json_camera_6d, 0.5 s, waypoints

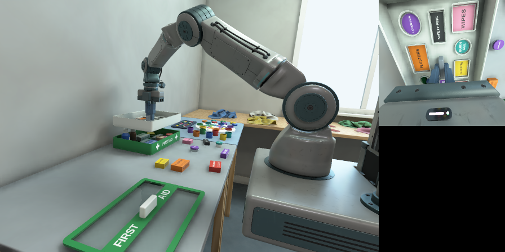R -179 -42 975, -6 98 20, 93 13 -35, 12. Base. Camera 1097, 6 -98 -20
{"arm": {"position": [-0.179, -0.042, 0.975], "rotation": [0.370, -0.166, 0.914, 0.927, 0.130, -0.352], "gripper": 0.012}, "base": [0.000, 0.000, 0.000]}

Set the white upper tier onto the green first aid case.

{"arm": {"position": [-0.181, -0.008, 0.982], "rotation": [0.370, -0.167, 0.914, 0.927, 0.130, -0.351], "gripper": 0.007}, "base": [0.000, 0.000, 0.000]}
